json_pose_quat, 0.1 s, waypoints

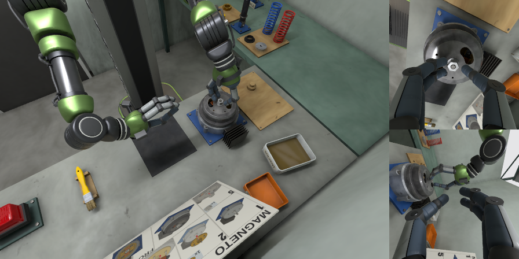R 572 -87 204, 4 100 4, 6 -5 100, 20, tips 0 -19 145, 12 18 147, -12 19 147. L 581 98 128, 0 0 -100, 96 28 0, 26, tips 0 22 145, 12 -21 146, -12 -21 147. Base. Camera 884 -219 665, -40 28 -87, 54 84 1
{"right": {"position": [0.572, -0.087, 0.204], "rotation": [0.007, -0.036, -0.691, -0.722], "gripper": 0.020, "thumb": [0.000, -0.019, 0.145], "index": [0.012, 0.018, 0.147], "middle": [-0.012, 0.019, 0.147]}, "left": {"position": [0.581, 0.098, 0.128], "rotation": [0.001, 0.599, 0.801, 0.001], "gripper": 0.026, "thumb": [0.000, 0.022, 0.145], "index": [0.012, -0.021, 0.146], "middle": [-0.012, -0.021, 0.147]}, "base": [0.000, 0.000, 0.000]}

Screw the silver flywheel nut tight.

{"right": {"position": [0.571, -0.087, 0.204], "index": [0.012, 0.018, 0.146], "middle": [-0.012, 0.019, 0.146]}, "left": {"position": [0.576, 0.098, 0.148], "rotation": [0.000, 0.596, 0.803, 0.001], "index": [0.012, -0.020, 0.146], "middle": [-0.012, -0.022, 0.147]}}
